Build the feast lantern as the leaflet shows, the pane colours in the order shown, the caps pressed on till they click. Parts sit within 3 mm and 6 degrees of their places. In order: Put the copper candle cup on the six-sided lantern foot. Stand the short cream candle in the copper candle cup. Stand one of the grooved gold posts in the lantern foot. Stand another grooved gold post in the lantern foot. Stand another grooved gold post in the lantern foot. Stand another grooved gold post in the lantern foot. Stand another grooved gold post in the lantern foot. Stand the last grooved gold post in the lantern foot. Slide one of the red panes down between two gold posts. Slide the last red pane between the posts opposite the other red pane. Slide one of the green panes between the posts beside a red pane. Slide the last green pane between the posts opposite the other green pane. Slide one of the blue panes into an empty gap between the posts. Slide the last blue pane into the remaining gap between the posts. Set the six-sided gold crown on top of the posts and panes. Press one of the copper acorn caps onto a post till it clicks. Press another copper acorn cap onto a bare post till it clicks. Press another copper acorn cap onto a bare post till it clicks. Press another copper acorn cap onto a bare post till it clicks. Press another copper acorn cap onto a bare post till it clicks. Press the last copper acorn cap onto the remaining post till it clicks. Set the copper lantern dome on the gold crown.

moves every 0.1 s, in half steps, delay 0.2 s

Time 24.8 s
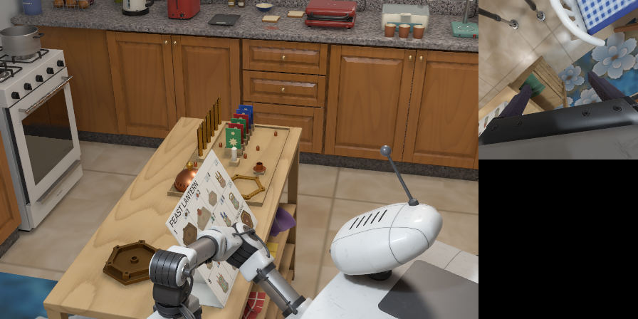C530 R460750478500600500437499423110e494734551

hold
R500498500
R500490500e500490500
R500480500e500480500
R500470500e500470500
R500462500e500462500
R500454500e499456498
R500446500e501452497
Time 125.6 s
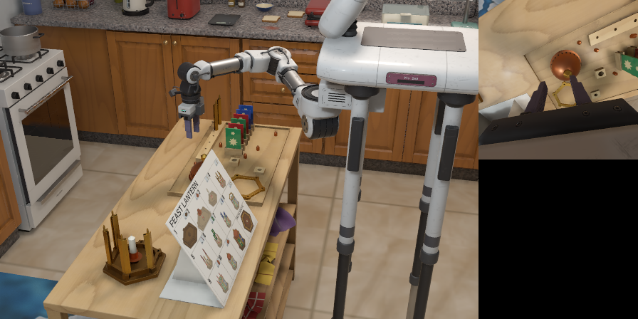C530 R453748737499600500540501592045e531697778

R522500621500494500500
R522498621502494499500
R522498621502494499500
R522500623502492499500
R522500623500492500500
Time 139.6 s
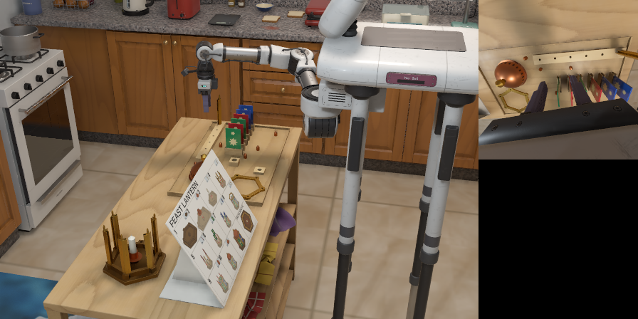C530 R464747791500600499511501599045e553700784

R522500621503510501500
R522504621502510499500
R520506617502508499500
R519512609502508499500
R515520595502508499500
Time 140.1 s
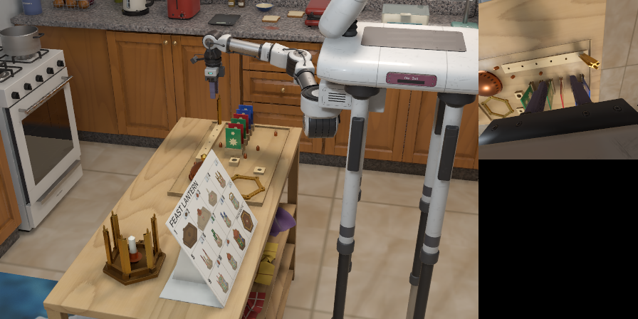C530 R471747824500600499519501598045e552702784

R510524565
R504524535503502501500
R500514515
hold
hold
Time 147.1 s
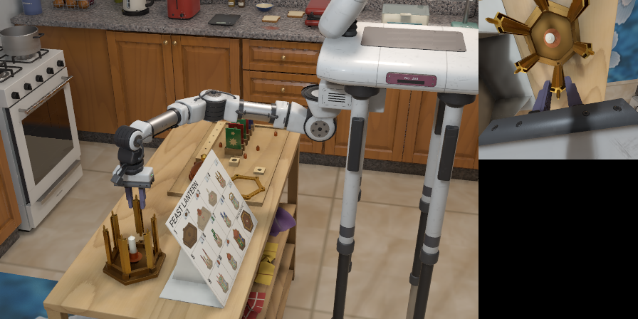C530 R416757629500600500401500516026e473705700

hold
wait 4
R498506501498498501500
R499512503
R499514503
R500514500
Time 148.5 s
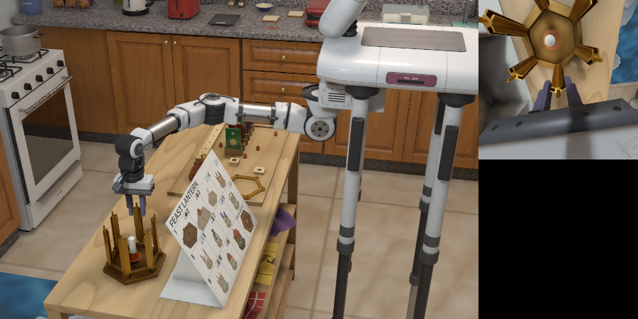C530 R416762629500600499401500515026e472708700

R500502500
hold
hold
R500500500500500500516
hold
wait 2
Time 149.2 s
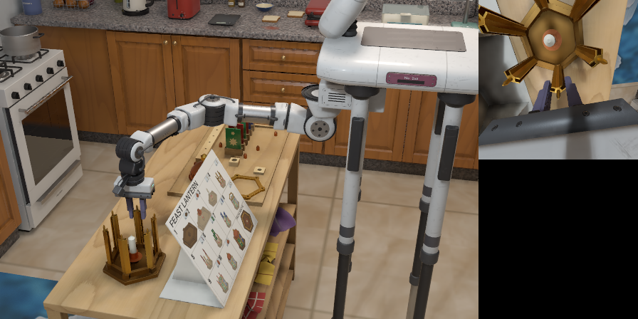C530 R416765629499600499401500515026e472709700

hold
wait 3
R500488500
R500472500
R500450500
R500434500
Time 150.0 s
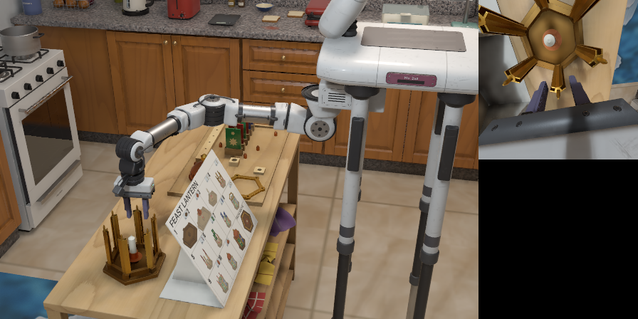C530 R416764629499600499401500515042e472709700

R500426500
R500428500
R500444500
R500464500
R500484500
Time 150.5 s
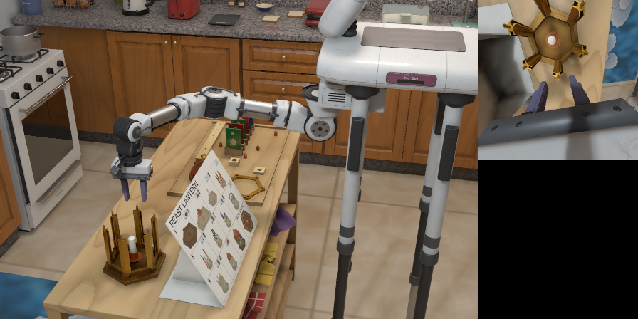C530 R416747629499600499401500515042e474701698

hold
hold
B500501500
B500505500
B500513500
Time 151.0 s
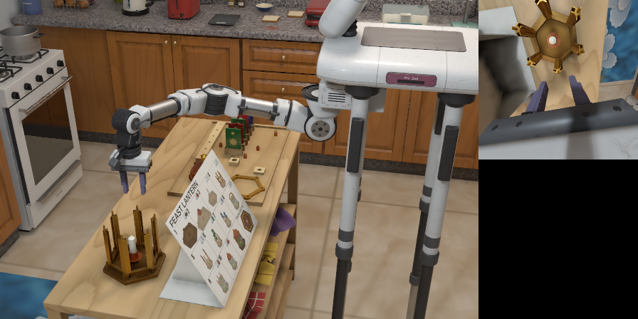C530 R416742629499600499401500515042e474698697

R499500498 B501522500
B501529501
B501534501
B500536501
B501535500
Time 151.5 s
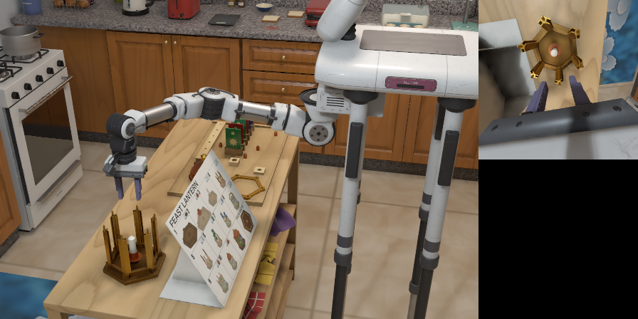C530 R413742619499600499401500515042e472698689

B501532500
B501527500
B500519501
B500510500
hold
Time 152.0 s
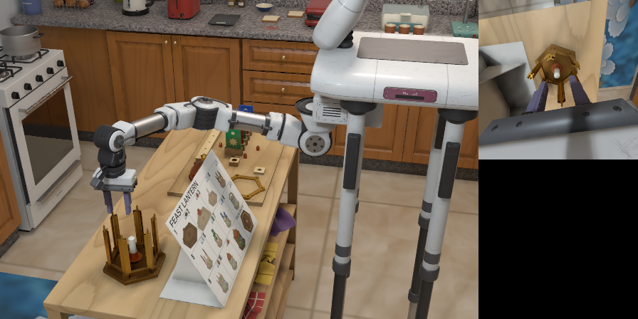C530 R408742602500600499401500515042e467698672

hold
hold
hold
hold
hold
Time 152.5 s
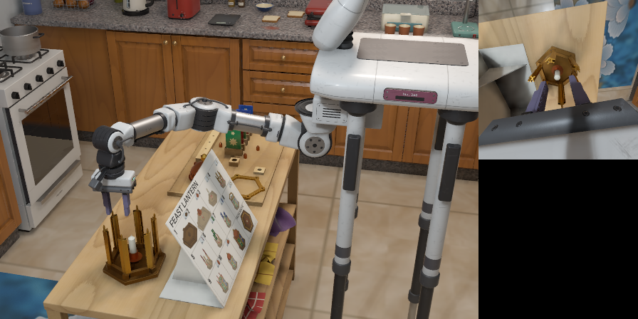C530 R408742601499600499401500515042e466698669

hold
R505500513500504500482
R514502529500508500500
R523504551500512500500
R531504571500518500500
R539506590499522498500
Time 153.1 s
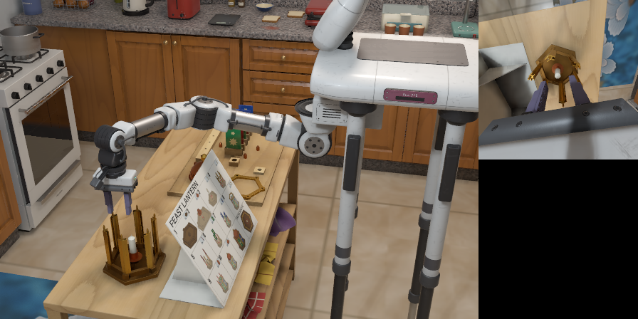C530 R409742604499600499402500517042e467698673

R545508598499524498500
R546508602501526497500
R547506604501526497500
R547508604501526497500
R547508604499526498500
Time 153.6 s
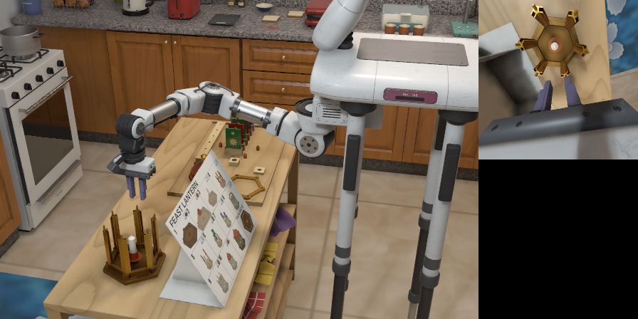C530 R420744627499600499407499537024e473697700

R545508605500526500500
R545508605502528499500
R547508604501528497500
R547508604499526498500
R546508602499526498500
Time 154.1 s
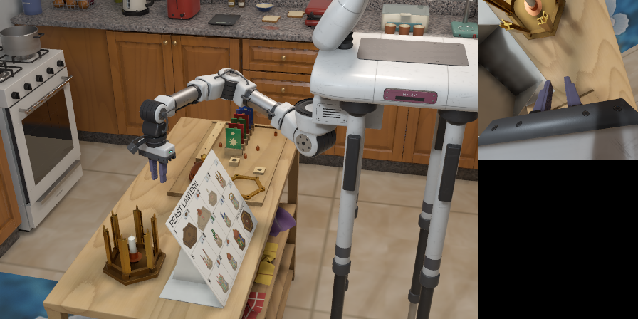C530 R432746655499600499419499558024e489696726

R544508603501526497500e580510563
R544508603501526497500
R544508603502526499500
R546508602500526500500
R546508602500526500500
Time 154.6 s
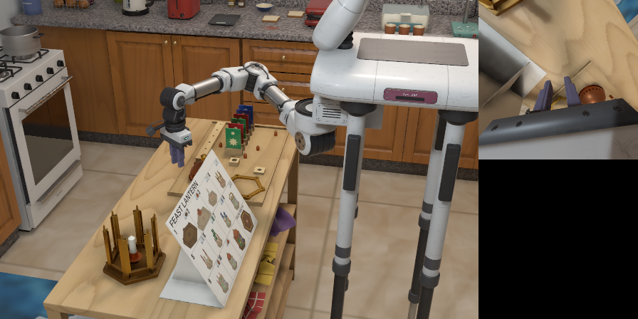C530 R444748683500600499436500576024e511698745

R544508603501526497500
R544508603501526497500
R544508603500526500500
R544508603500526500500
R543506601502526499500
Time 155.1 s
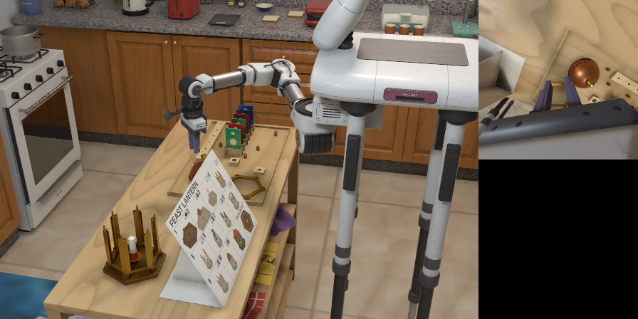C530 R457750711500600499456500590024e536700755

R543508601502526499500
R544508603500526500500
R544508603500526500500e563516500
R544508603502526499500
R543508601502526499500
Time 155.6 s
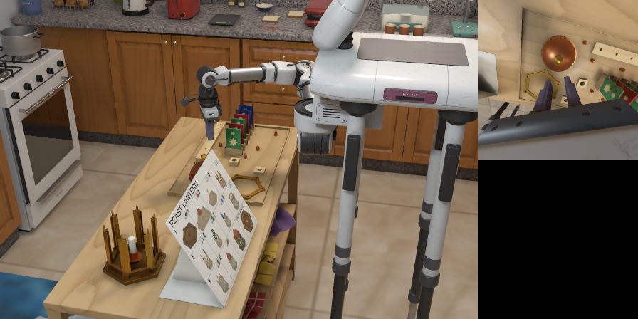C530 R469753739499600499479501598024e558703757

R544508603500526500500
R544510603500526500500
R544512603502526499500
R543516599502524499500
R540522592500522500500
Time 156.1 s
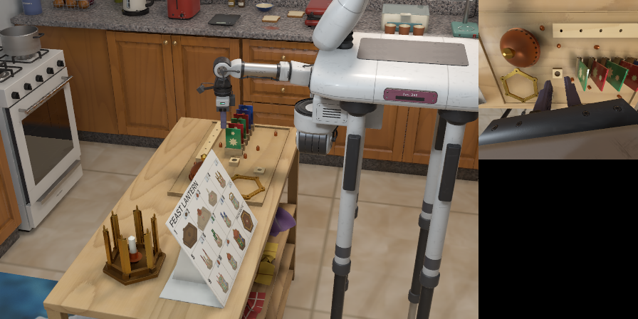C530 R481755767499600499504501600024e571706756

R534526577500520500500
R521528552502514499500
R512524530502508499500
R505514511
hold
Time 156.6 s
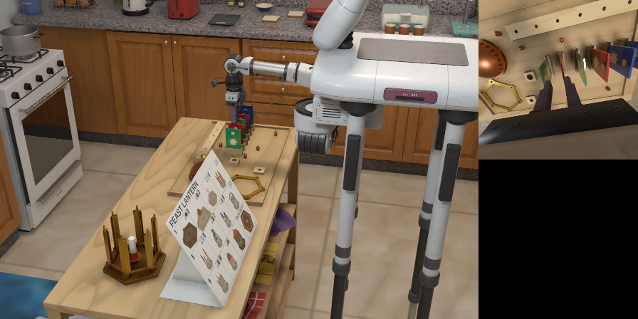C530 R491761789500600500523501597024e575709756

hold
R500500500
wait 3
R500514504
R499530509502500499500
R499538507
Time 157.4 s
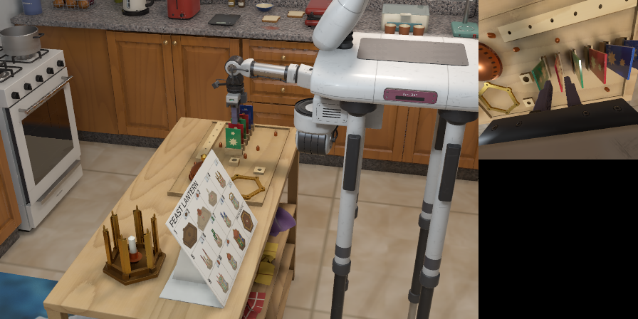C530 R492763790500600500524500597024e576710756

R498536501
R502522499
R502508499501500502500
R500500500
R498500501500500500476
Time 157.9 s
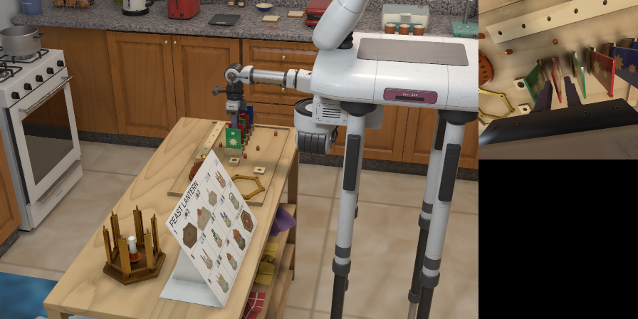C530 R492771791501600501524499597024e575713756

hold
R500500500
hold
hold
hold
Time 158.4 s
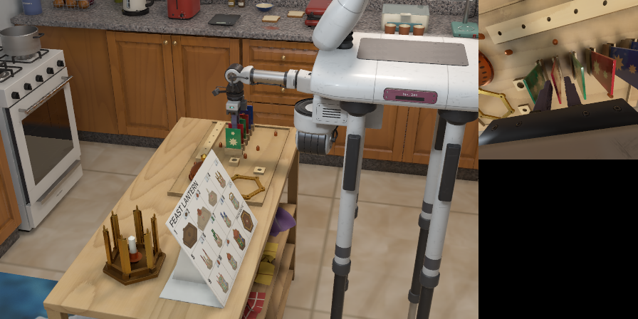C530 R492771791500600501524499597019e575714756

hold
hold
R500484500
R500464500
R500436500
R501412497
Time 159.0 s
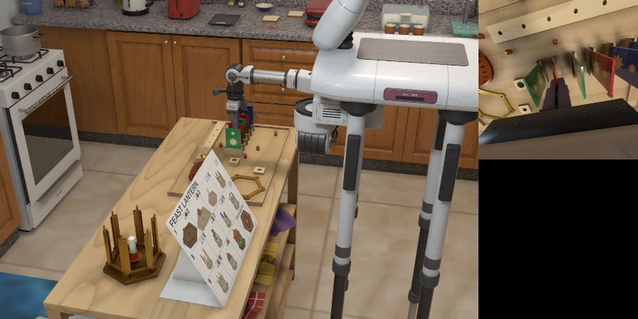C530 R492770791500600501524499597003e575713756

R497396488
R491390473500498500500e489452494
R481402447500494500500
R471424423499492498500
R465452404499492498500
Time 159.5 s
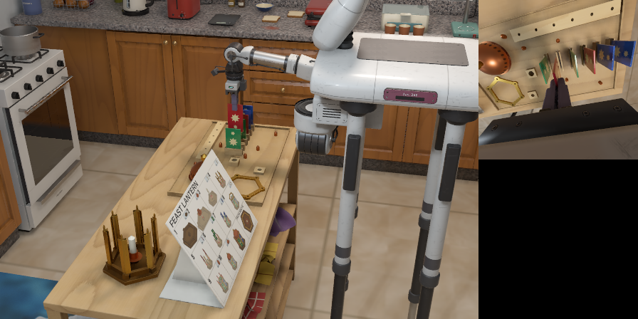C530 R491746789500600501524499597003e574702755

R461476393500490500500
R460488387500490500500
R459492385497490499500
R458494386497490499500
R458494387498490501500
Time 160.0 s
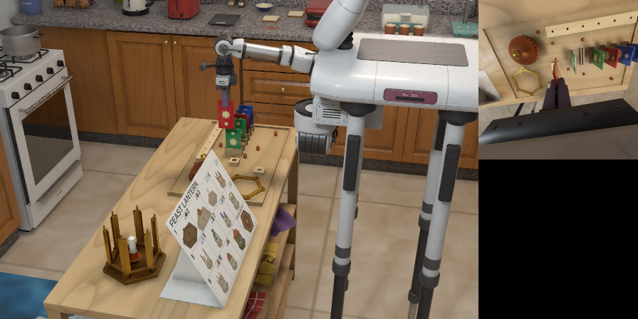C530 R481734763500600502515498599003e570694754

R458492387498490501500
R458492387500490500500
R458492387500490500500
R458494387498490501500
R458492387498490501500
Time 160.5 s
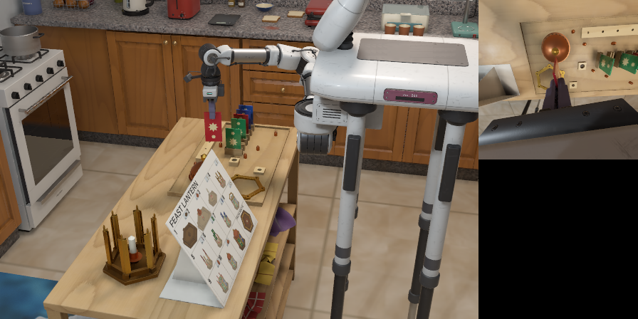C530 R470732732500600501506499600003e556688753

R458492387498490501500
R458492387500490500500e410484476
R458494387500488500500e396510478
R456492388500488500500e395512471
R457492388498490501500e403496458
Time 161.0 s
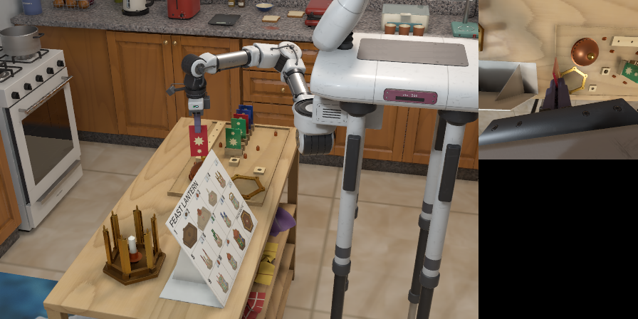C530 R458730701500600501497499600003e535682749

R458492387498490501500
R458492387498490501500e403502442
R458492387500490500500e399516438
R458494387500490500500e406510428
R458494387501490502500
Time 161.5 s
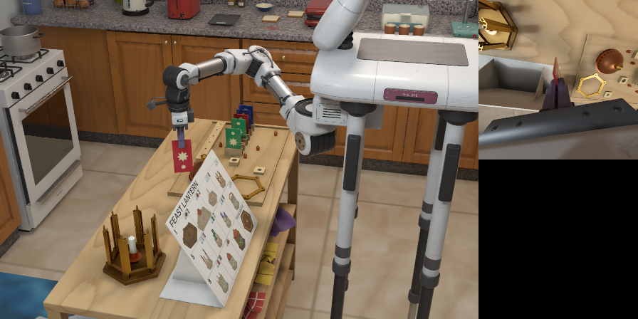C530 R447727671500600501487499599003e507683736

R458492387499490503500
R458492387498490501500
R456492386498490501500
R456492386501490502500
R456492386501490502500
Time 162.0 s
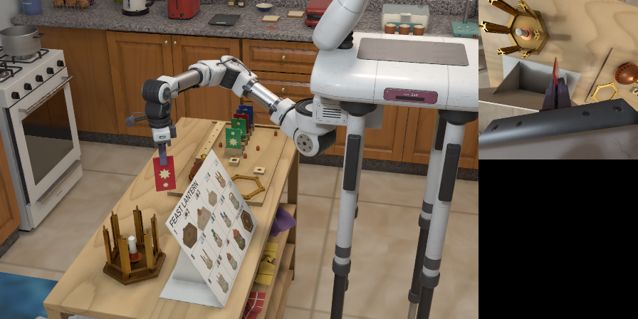C530 R436726640500600501477500597003e485683714

R456494388499488503500
R457498390498488501500
R460506397498490501500
R466514412499492503500
R477522443
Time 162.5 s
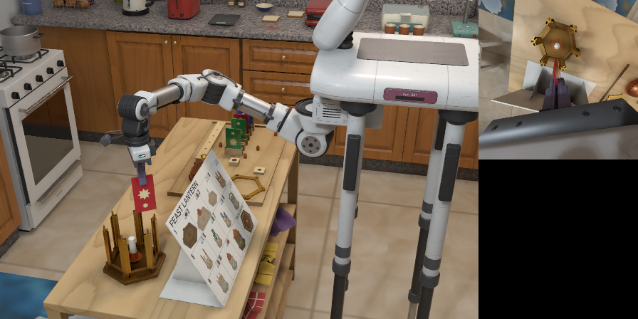C530 R424724609500600501468500595003e473683683

R487526473
R493518492
R497506499500498500500
hold
R501500502500500500500
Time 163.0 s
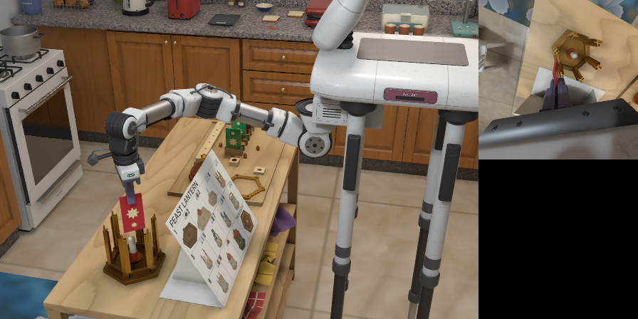C530 R419729595499600500464500593003e470687669

hold
hold
hold
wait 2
R499508498
R499516498
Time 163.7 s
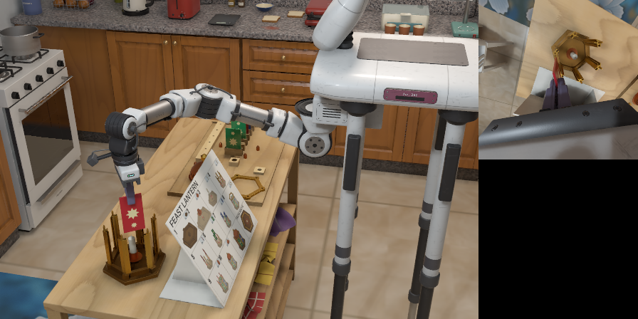C530 R419729596499600500464500593003e470687669

R499520498498500501500
R500520500
R500516500
R500514500
R500512500
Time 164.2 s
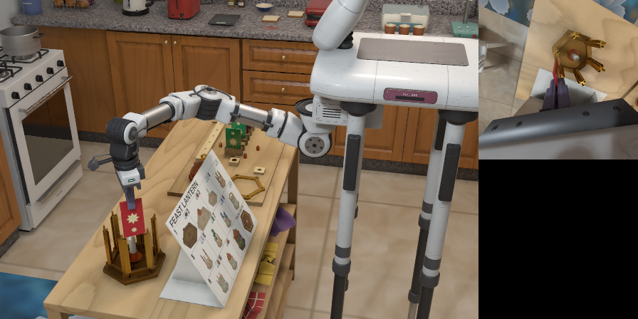C530 R419733595499600499464500593003e469689670

R500510500
R500506500
hold
hold
hold
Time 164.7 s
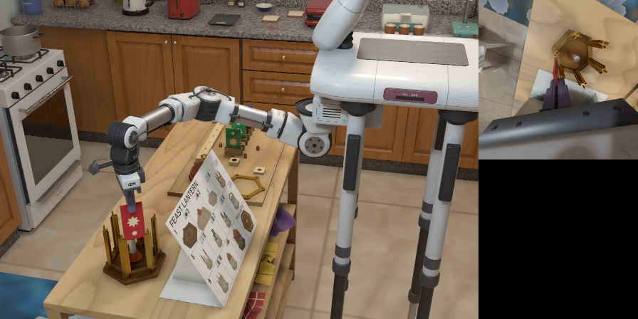C530 R419736595499600499464500593003e469690671

R502514499
R502532499
R500552500
R498564501
R500570500
R500572500
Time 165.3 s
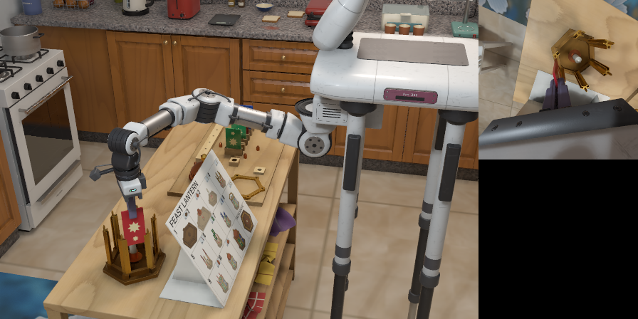C530 R419742595499600500464500593003e468693672

R500568500
R500562500
R500544500
R503528501
R502512499
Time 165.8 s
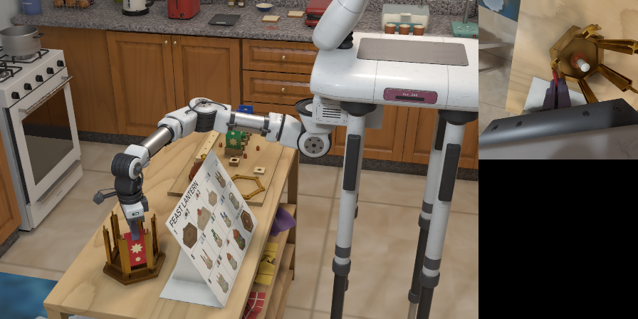C530 R419761595499600500464500593003e466701673

R500504500
hold
hold
R500502500500502500515
hold
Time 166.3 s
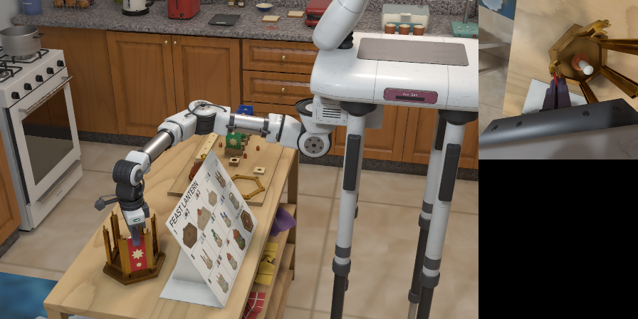C530 R419764595499600500464500593003e465703674

R500502500500500500500
hold
hold
R500498500
hold
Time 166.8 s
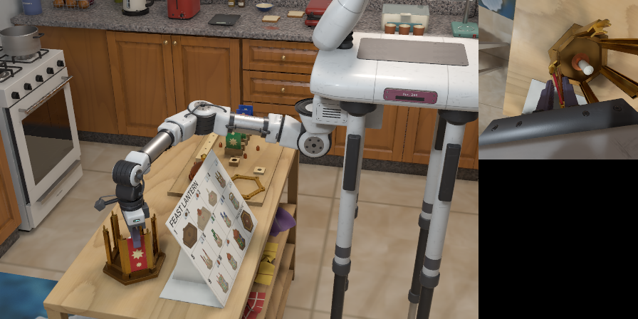C530 R419765595499600500464500593018e465703674

hold
hold
R500484500
R500466500
R500438500
R501420508500500500506
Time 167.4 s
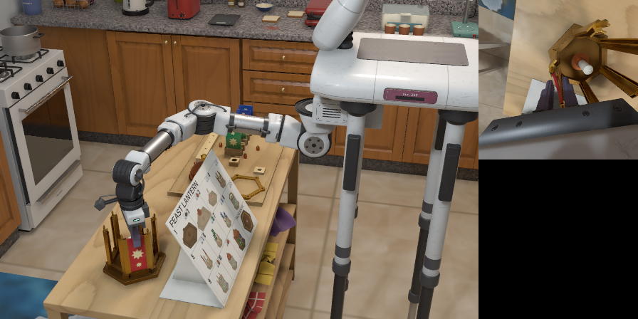C530 R419763595499600500464500593018e466703674

R513422538500502500500
R525436572500506500500
R534458599500508500500
R538480610502510499500
R542496614501510497500e537494612
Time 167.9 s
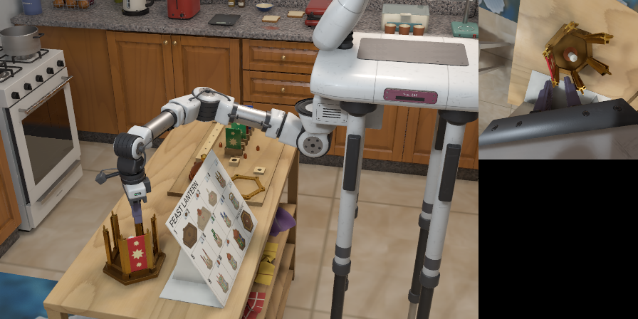C530 R422745603499600499466500594024e469693681

R542502614499508498500
R541506615499508498500
R541508615502510499500
R542508614502510499500
R542510614499510498500
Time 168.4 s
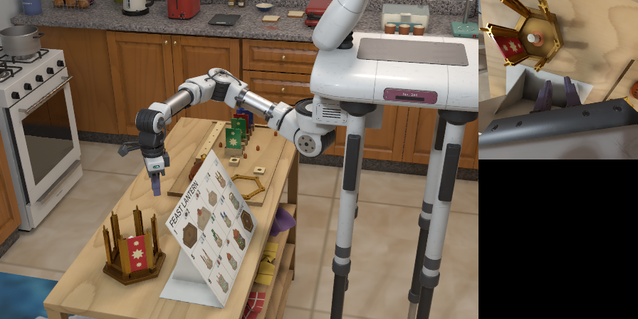C530 R432743633499600499474500597024e480690711

R541510615499510498500
R541510615501508497500
R542510613501508497500
R542508613500510500500
R542508613500510500500e594520561
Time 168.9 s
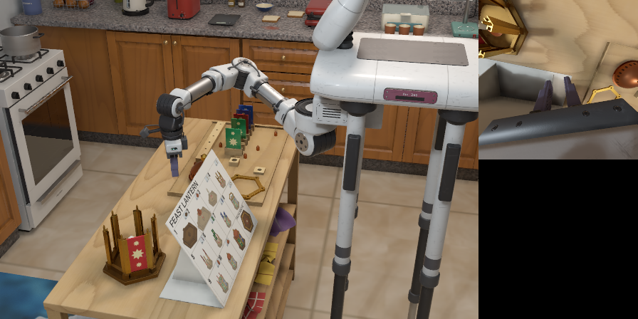C530 R443745664499600500483500598024e500691735

R540508613502508499500
R539510612501508497500
R540508613499510498500
R542508613500510500500
R541508611502510499500
